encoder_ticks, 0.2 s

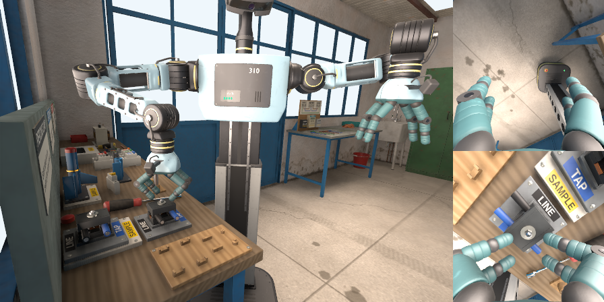R joints 79 60 -103 124 72 -75 159, 368 -202 61, 0 0 -100, -4 -100 0, 38, tips 19 -28 112, 19 27 111, -19 27 111, -19 -27 112. L joints 2 98 7 123 102 -94 124, 365 361 253, 0 0 -100, 0 -100 0, 112, tips 19 66 131, 19 -66 131, -19 -66 131, -19 66 131. Torso joints 779. Base. Camera 922 -12 327, -97 -4 -22, -5 100 3
2945,2729,878,3456,2872,1199,3858,38,19,-28,112,19,27,111,-19,27,111,-19,-27,112,2076,3158,2129,3453,3205,981,3461,112,19,66,131,19,-66,131,-19,-66,131,-19,66,131,779,0,0,2048

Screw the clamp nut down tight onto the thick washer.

2985,2745,914,3496,2924,1146,3865,39,19,-27,111,19,27,111,-19,28,111,-19,-29,112,2078,3157,2128,3453,3204,980,3461,112,19,66,131,19,-66,131,-19,-66,131,-19,66,131,779,0,0,2048
